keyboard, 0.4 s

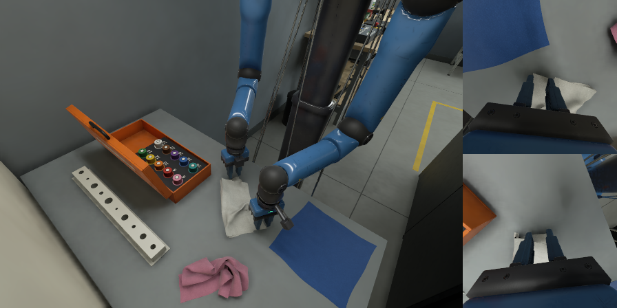R 37 669 598, 0 100 0, 91 0 42, 27. L 129 669 380, 1 100 0, -95 1 -32, 27. Base. Camera 701, 3 69 73, 100 -4 0

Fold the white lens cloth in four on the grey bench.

R> a1 f11 e2 L> a1 f11 s2 q2
